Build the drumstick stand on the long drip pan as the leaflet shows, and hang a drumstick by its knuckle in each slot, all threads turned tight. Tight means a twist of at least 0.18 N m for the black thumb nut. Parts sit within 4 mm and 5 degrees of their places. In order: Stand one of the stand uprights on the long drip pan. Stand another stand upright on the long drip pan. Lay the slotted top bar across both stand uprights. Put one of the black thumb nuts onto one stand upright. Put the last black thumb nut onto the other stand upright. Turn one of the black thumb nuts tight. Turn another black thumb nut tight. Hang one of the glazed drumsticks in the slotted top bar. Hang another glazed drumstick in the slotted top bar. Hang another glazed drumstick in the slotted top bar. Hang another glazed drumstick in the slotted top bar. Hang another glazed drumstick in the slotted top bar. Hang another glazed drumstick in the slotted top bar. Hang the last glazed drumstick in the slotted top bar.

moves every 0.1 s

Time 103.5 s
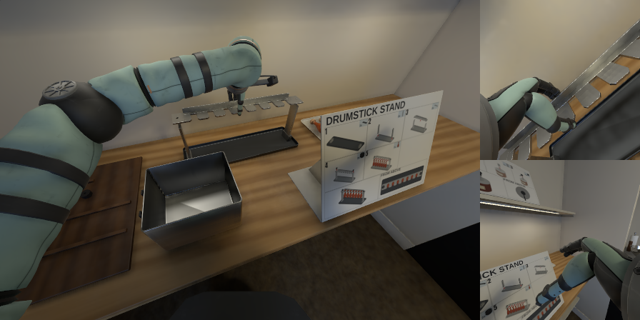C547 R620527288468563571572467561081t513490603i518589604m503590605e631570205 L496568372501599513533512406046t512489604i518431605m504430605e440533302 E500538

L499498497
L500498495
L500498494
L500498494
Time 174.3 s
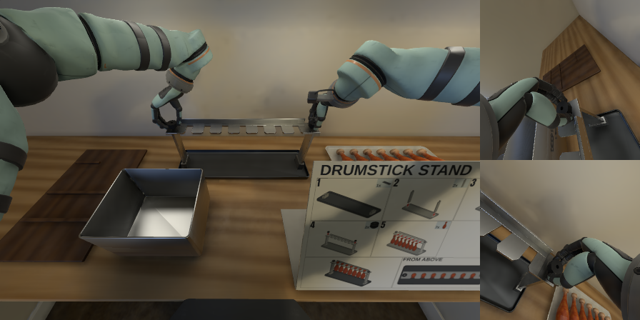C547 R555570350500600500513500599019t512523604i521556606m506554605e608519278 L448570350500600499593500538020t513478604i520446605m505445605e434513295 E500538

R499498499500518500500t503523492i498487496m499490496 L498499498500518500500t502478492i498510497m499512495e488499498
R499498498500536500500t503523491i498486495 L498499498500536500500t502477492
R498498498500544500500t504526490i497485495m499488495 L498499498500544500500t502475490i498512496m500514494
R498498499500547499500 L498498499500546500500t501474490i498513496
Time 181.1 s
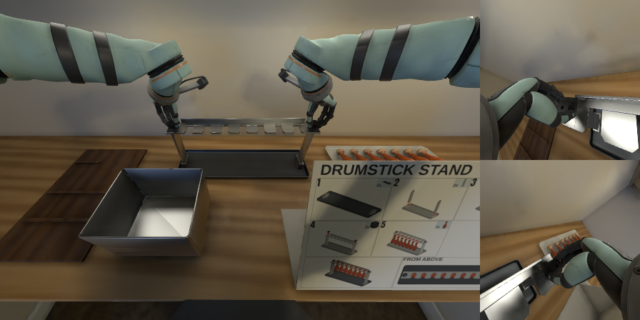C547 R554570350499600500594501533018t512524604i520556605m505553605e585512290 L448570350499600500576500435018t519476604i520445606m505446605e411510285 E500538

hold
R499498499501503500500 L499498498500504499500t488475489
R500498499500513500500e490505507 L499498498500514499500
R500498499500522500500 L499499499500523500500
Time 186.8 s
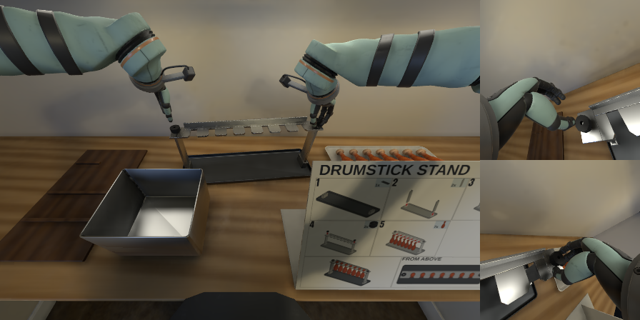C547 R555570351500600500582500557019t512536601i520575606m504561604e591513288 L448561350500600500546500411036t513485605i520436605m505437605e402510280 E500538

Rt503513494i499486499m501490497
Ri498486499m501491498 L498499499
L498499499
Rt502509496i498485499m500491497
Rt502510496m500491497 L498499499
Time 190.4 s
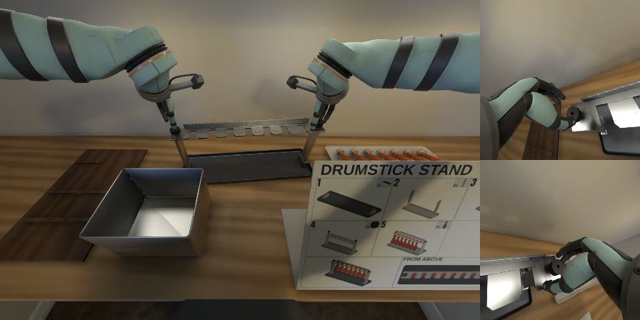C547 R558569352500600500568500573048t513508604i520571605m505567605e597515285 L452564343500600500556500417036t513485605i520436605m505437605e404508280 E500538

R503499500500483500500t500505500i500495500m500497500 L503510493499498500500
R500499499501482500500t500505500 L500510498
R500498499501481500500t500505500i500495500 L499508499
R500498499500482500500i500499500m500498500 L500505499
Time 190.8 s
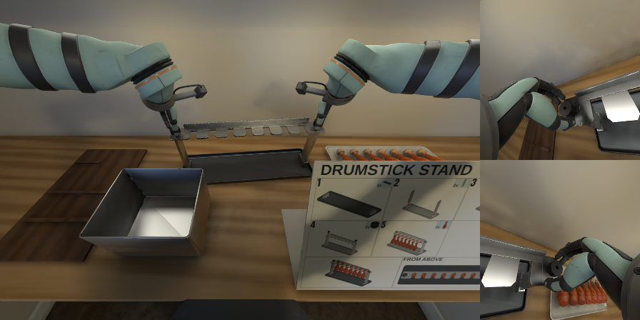C547 R559570352500600500545500589038t513514604i520565605m505564605e603517281 L452569342500600499557499418036t513485605i520436605m505437605e404510281 E500538

R500499499500488500500t501511498i500495499m500494499
R500498499500494500500t500502500i500498500m500499500
Rt500499500m500502500 L499499499
hold
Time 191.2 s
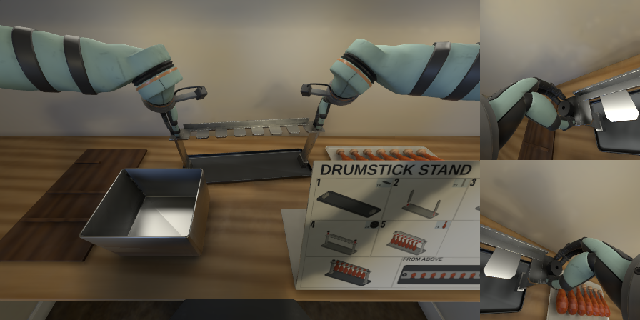C547 R558569352500600500537500593033t513517604i520563605m505563605e605518280 L452569342500600499557499418036t513485605i520436605m505437605e404510281 E500538

hold
hold
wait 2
R500499499 L501498498
R501499499
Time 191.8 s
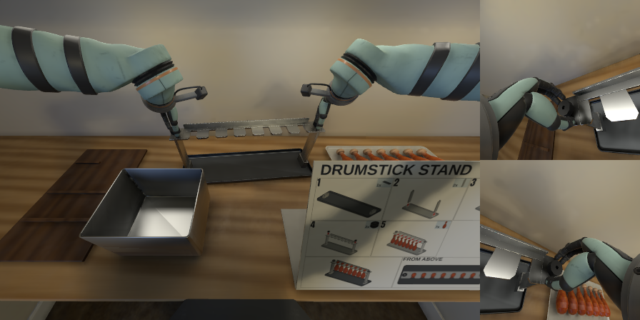C547 R559570353500600500537500593036t513515604i520563605m505564605e606518280 L452569342500600499557499418036t513485605i520436605m505437605e404510281 E500538

hold
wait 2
Rt500505500i500495500m500496500 Lt500495500i500505500m500505500
R499499499 L500499499
Ri500495500m500496500 Lt500495500i500505500m500505500
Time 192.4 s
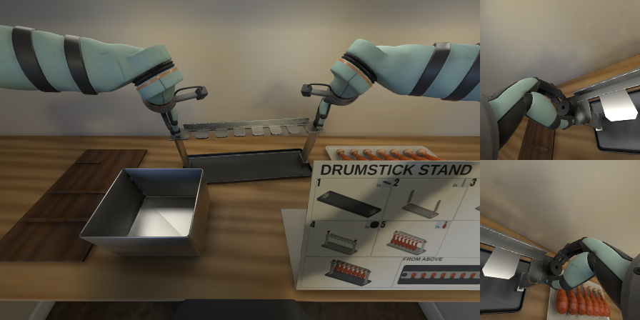C547 R559570353500600500537500593030t513518604i520560606m505561605e606518280 L452569342500600499557499418030t513482605i520440605m505440605e404510282 E500538

R499498498t500504500i500494500m500496500 L500498499t500495500i500505500m500505500
Rt500498500i500494500m500496500 L500498499t500495500i500505500m500505500
Rt500498500i500494500m500496500 Lt500495500i500505500m500505500
Ri500500499m500496500 Lt500495499i500503499m500502499
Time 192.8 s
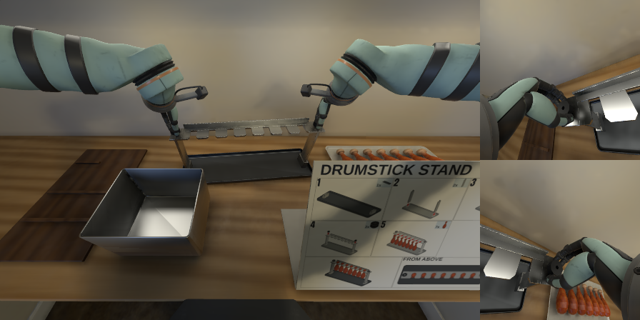C547 R559570352500600500537500593025t513518604i520555606m505557605e606518280 L452569342500600499557499418022t513479605i520444606m505444606e404510282 E500538

Rm500496500 Lt501485496i499507498m500506498
Rm500496500 Lt502475490i498511496m499510495
Rt500501500i500499500m500501500 Lt503473489i498513496m499512495
Rt501511498i499494499m500496498 Lt503473489i498515495m499513494
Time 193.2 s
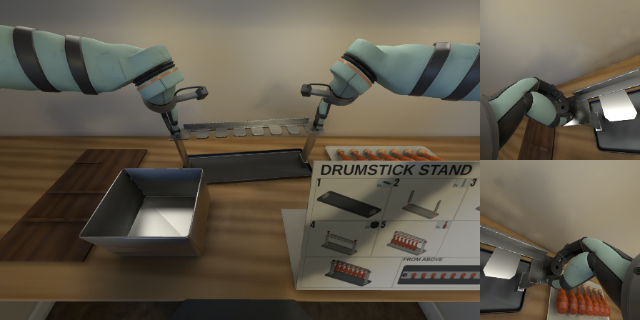C547 R559570352500600500537500593025t513518604i520557605m505555605e606518280 L453569342500600499557499418019t513477604i520444605m505445605e404510281 E500538

Rt502521494i499489497m500491496 Lm500512495
Rt502522493i498488496m499489495
Rm499490496
Rt502516496i498490498m499491497
R500498499t503517495i498489497
Rt504520494i498488497m500490496
Rt504523492i498487495m500489495
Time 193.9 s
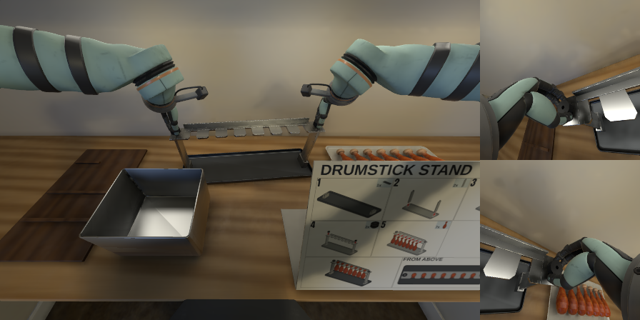C547 R559570352500600500537500593019t512522604i520555605m505553605e606518280 L453569342500600499557500418019t513476604i521444605m505446605e404510282 E500538

R500499499500506500500t504524491i498486495m500488495
R500498499500517500500
R499498498500519500500
hold
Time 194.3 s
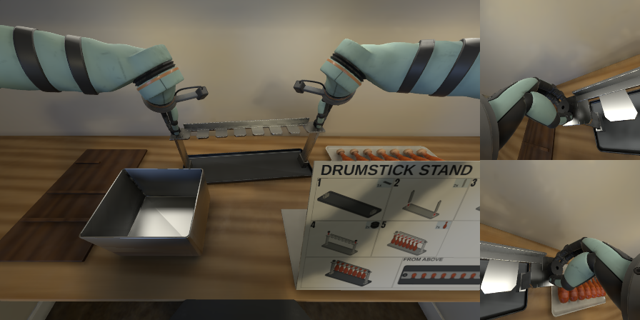C547 R559570352500600500554500584019t508522603i520554605m506554605e602517282 L453569342500600499557499418019t513476604i521444605m505446605e405510281 E500538

R500498498500503500500t509524491
hold
hold
R500498499500513500500
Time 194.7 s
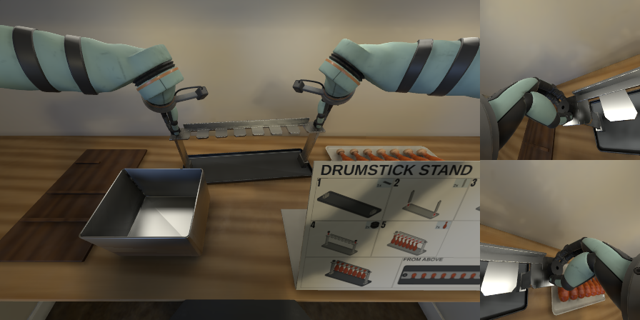C547 R558570352500600500555500583019t508522603i520554605m506554605e602516282 L453569342500600499557500418019t513476604i521444605m505446605e404510281 E500538

R500499499500524500500t511524491m499487494
R500498499500517500500
R500498498500506500500
hold
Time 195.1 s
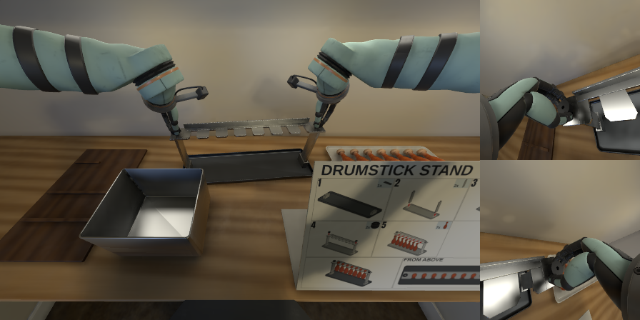C547 R559570352500600500572500569019t509522604i520553605m506554605e597515285 L453569342500600499557499418019t513477604i521444605m505446605e405510281 E500538

hold
R500499498500513500500t511526491i498488496
R500499499500524500500
R500498499500518500500
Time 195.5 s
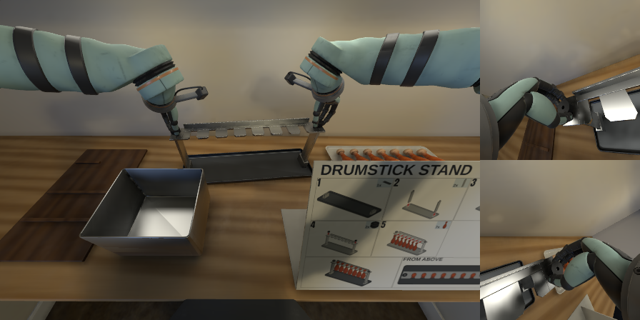C547 R559570353500600500585500553019t510522604i521552605m506554605e593514287 L453569342500600499557500418019t513477604i521444605m505446605e405510281 E500538

hold
hold
R501499498500512500500t512525490m498485493
R500499498500522500500
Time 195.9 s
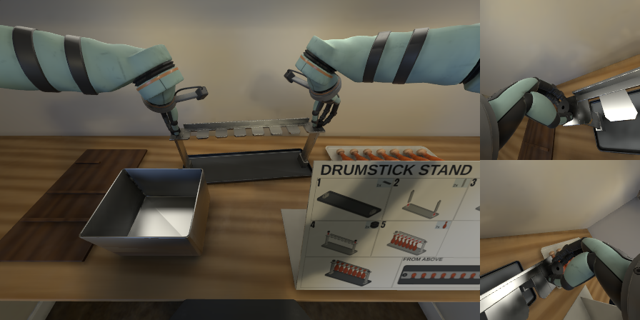C547 R558570352499600500589501545019t510522604i521552605m505554605e590514289 L453569342500600499557500418019t513477604i521444605m505446605e404510281 E500538

R500498498500516499500
R500498498500506500500t513525490m500488494
R501498498500502500500
hold
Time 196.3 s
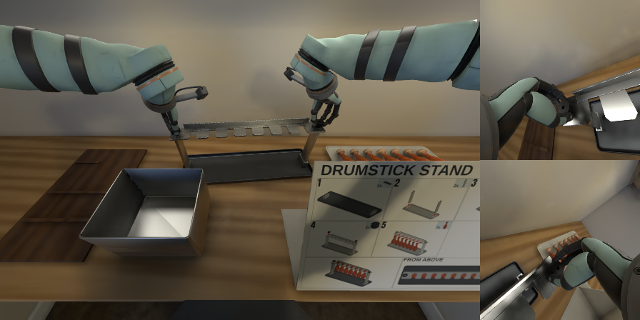C547 R558570352500600500595500532018t510523604i521553605m503553605e587513290 L453569342500600499557499418019t513477604i521445605m505446605e404510281 E500538

hold
R501498498500512500500i496488495
R501498498500522500500 Li497516495
R500498499500517500500
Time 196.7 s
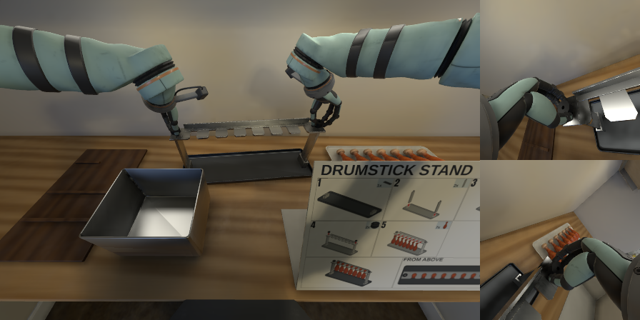C547 R558570352500600500599500514018t511523604i520554605m504552604e583513292 L453569342500600499557500418019t513477604i521444605m505446605e405510281 E500538

hold
R501498498
hold
Rt513525490i498486495m501490496
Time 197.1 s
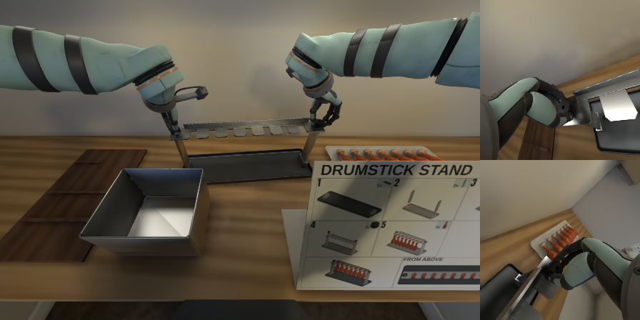C547 R558570352500600500599500512018t511523604i520554605m504552604e582513292 L453569342500600499557500418019t513477604i521444606m505446605e405510281 E500538

R501498499500503500500
R501498499500511500500
R500499499500519500500
R500499499500515500500
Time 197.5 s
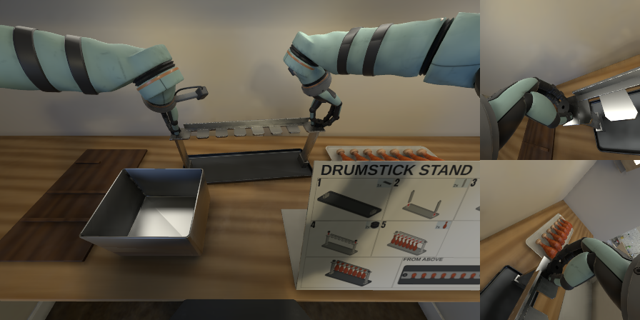C547 R559570352500600500600500497018t510523604i521554605m505552604e579514293 L453569342500600499557500418019t513476604i521444606m505446605e405510282 E500538

hold
hold
R501498499500497500500 L500498499500513500500
R500498499500494500500t516525490i497486495m499489495 L500498499500523500500
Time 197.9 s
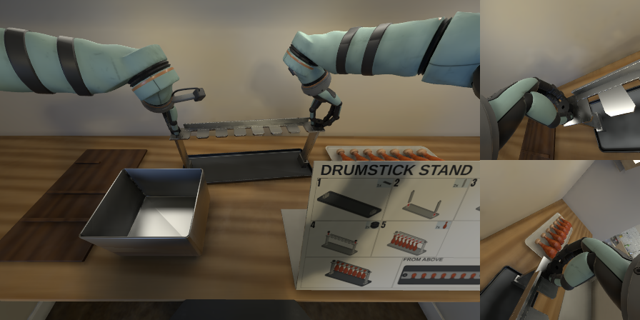C547 R558570352500600500600500497018t510523604i521553605m505552604e578514294 L452569342500600499546499411019t515476604i521444606m505446605e403511281 E500538

L500498498501516500500
L501498498501506500500
hold
hold
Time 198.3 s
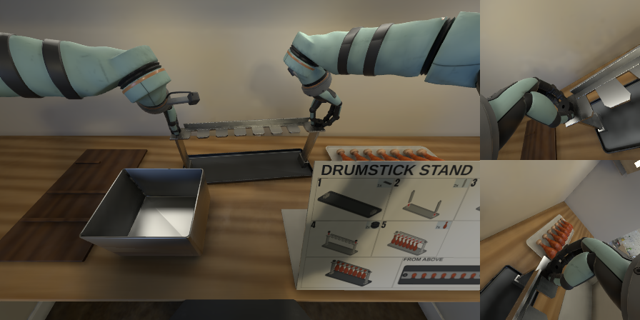C547 R559570352500600500600500499018t511523604i521554605m504552604e579513293 L453569342499600500537500407018t517476604i521444606m505447605e400512279 E500538

L501498499500510500500t498475490i497517494m500510496
L501498499500518500500
Ri497484494 L501498498500513499500t496475490
L501498498500505499500
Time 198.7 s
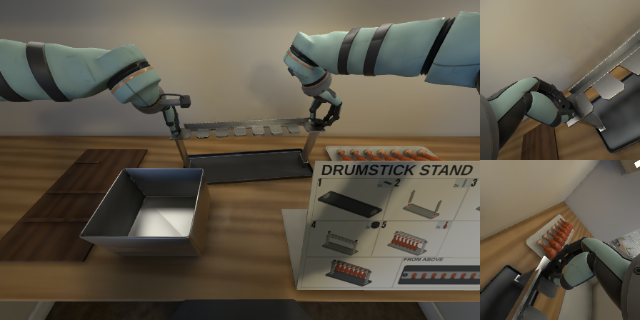C547 R559570352500600500600500499017t511523604i521554605m504552604e579513293 L452569342500600500521500402018t519476604i520444606m504447605e396513277 E500538

Lt493475490
hold
Lt495481493i498513495m500508497
Lt498493498i499505499m500503499
Lt500501500i500499500m500499500
Li501499500
Lt499502500i500499500m500498500
Lt499502500i500498500m500498500
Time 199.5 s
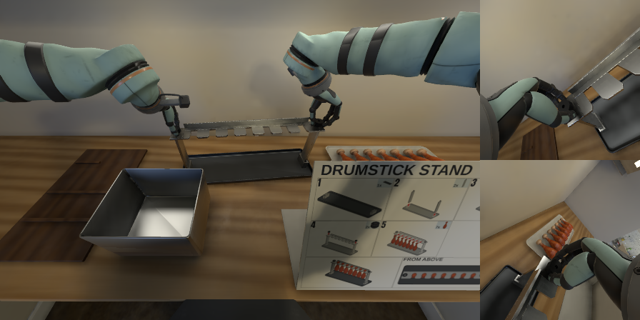C547 R558570352500600500600500499017t512523604i521554605m504552604e579513293 L452569342500600500520500402023t519478604i520441606m504444605e396514277 E500538

Lt498506500i500495500m500495500
Ri496483493m500490496 Lt496506500i500494499m501493499
Lt495505500i500497499m501492499
Lm501497500
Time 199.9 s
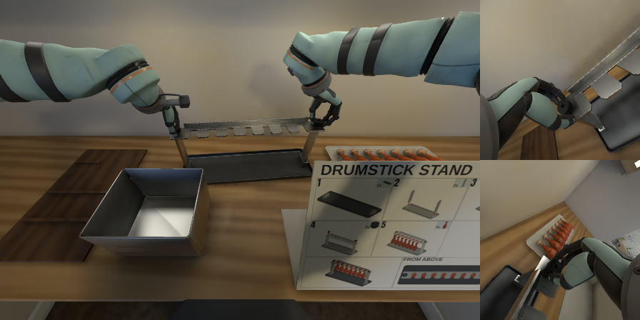C547 R558570352500600500600500499017t512523604i522554605m504552604e579513293 L453569342500600500520500402034t515483604i520436605m505436604e396514277 E500538

Lt497501500i500501500
hold
L501499499500497500500
L501499499500479500500
L500499499500460501500
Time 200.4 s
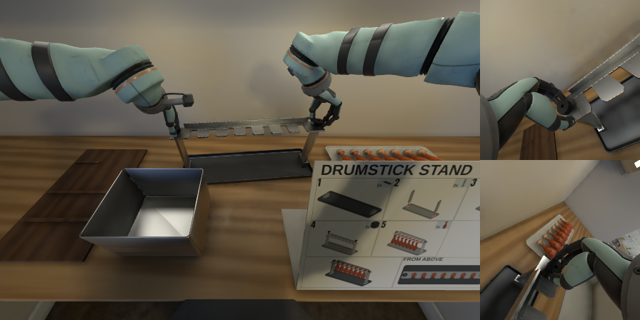C547 R559570352500600500600500499017t512523604i522554605m504552604e579514293 L453570342501600500533499406034t513484604i520437605m505437605e399512278 E500538

L501498499500452501500
L501497499500451501500
L500498499500450501500
L500498499501453501500
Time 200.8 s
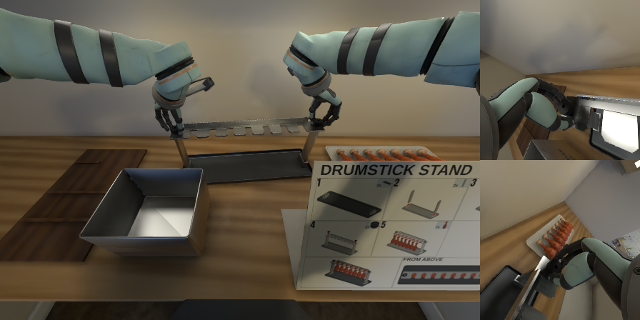C547 R558570352500600500600500499017t512523604i521554605m504551604e579513293 L452569342500600499588499453034t513484604i520437605m505437605e415508286 E500538

L501498498501471501500
hold
L499498498500499500500
hold
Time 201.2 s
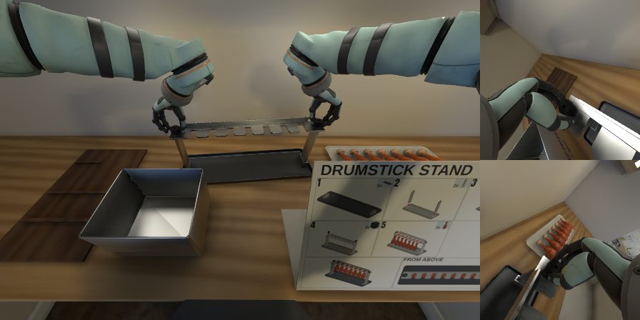C547 R558569352500600500600500499017t512523604i521554605m504551604e579513293 L453569342500600500597500476034t513484604i520437605m505437605e421508288 E500538

hold
L500499501
L499499502t499498500i500502500m501502500
Rm501492496 L499499501t499496500i500505500m501505500
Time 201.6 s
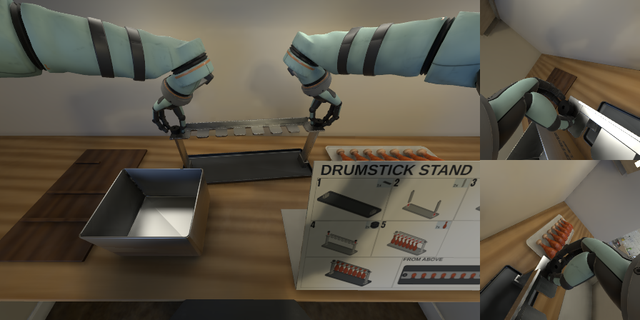C547 R558570352500600500600500499017t512523604i521554605m504551604e579513293 L453569342500600499597500476034t513484604i520437605m505437605e421508289 E500538

Lt500496500
Lt500496500i500505500m500505500
Lt500496500i500505500m500505500
Li500505500m500505500
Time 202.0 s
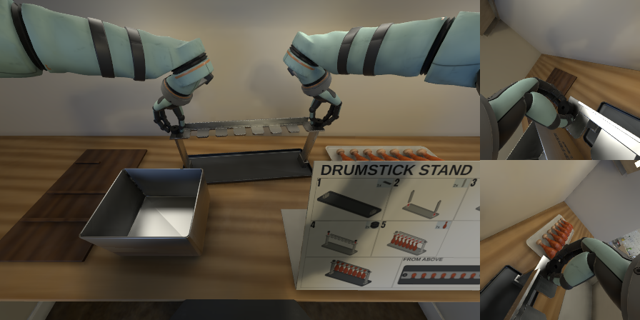C547 R558570352500600500600500499017t513523604i521554605m506552604e579513293 L452569343500600500597500476024t513480604i520443605m506443605e421508289 E500538

Lt500502500i501500500m500505500
Lt500495499i500502499m499502499
Lt501484496i499507498m499506497
Lt502480494i498509497m499507496
hold
Lt502481494i499510497m500508497
Li499511497
Lt501481494
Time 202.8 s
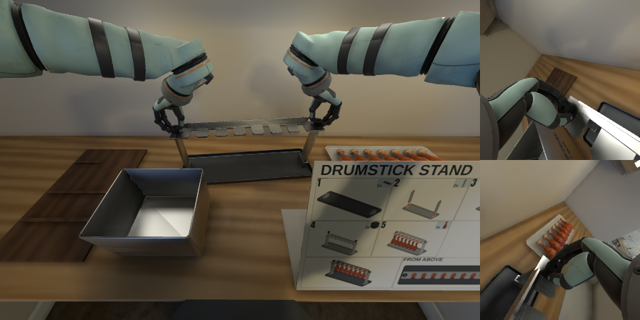C547 R558570352500600500600500499017t513523604i522554605m506552604e579513293 L452570343500600500597500476019t513478604i520444605m505446604e421508289 E500538

L499498499500503500500t501480494
L499498499500521500500i498511497m500508497
L500498499500537500500t501479493
R500499498m499492497 L500498498500528500500t500476491i498513496m500509496
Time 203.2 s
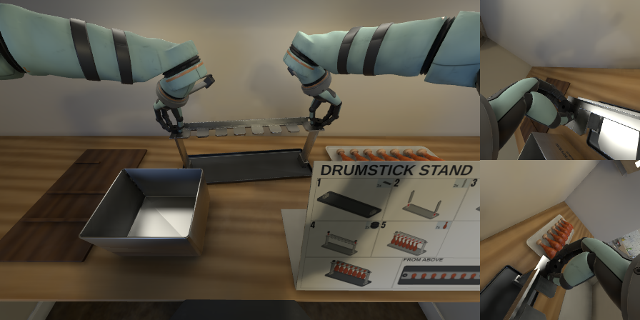C547 R558569352500600500600500499017t513523604i522554605m506552604e579513293 L452569343500600499586500449019t517477604i520444605m505447605e415508286 E500538

Lt497475490i499515495m500510496
Lt495475490i499515495
Lt494475490
Lt493476491
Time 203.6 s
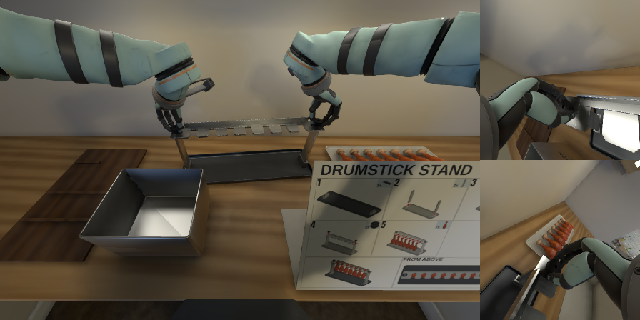C547 R558570352500600500600500499017t513523604i522554605m506552604e579514293 L452569343500600499582500442018t519477604i520444605m505447605e413508285 E500538

L500498499500502500500
L500498499500511500500
L500499499500519500500
L500498499500515500500t491476490
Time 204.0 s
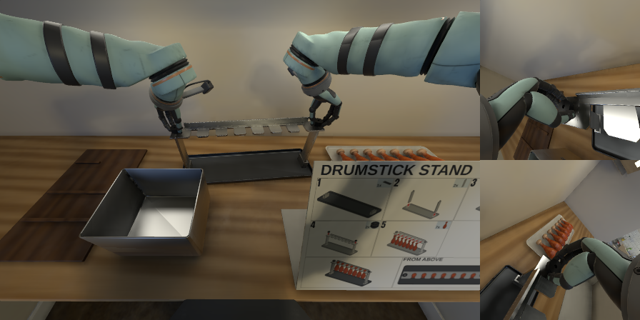C547 R558570352500600500600500499017t513523604i522554605m506552604e579513293 L452569343500600499573500431018t520477604i520444605m505448604e410509284 E500538

hold
hold
Lt488476490
hold
L501498498t495488496i499507498m500504498
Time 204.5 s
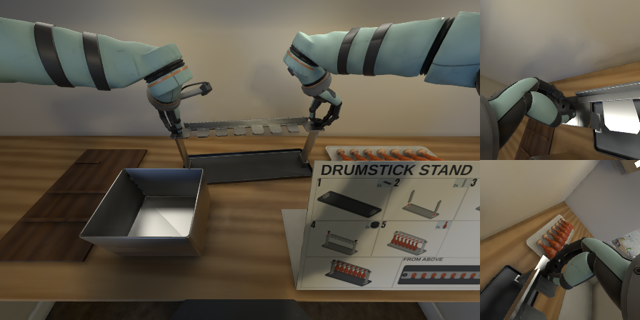C547 R558570352500600500600500499017t513523604i522554605m506552604e579513293 L452569343500600499570500428017t520476604i520444605m505448604e409509283 E500538

L501498497t501500500i500501500m500501500
Lt500501500i500499500m500499500
Lt499502500i500499500m500498500
R501499499500507500500 Lt498502500i500499500m500498500
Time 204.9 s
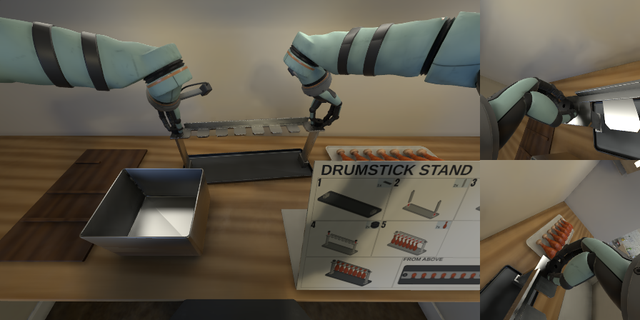C547 R559570352500600500600500499017t513523604i522554605m506552604e579514293 L452569342500600499569500428021t522478604i520442606m504446605e409509283 E500538

R501499499500519500500 Lt498503500i500498500m500498500
R501499499500521500500 L501499499t496507500i500493499m501491500
R501499499501512500500m499494498 Lt494506501m501489500
Lt494505500i500496499m501492500
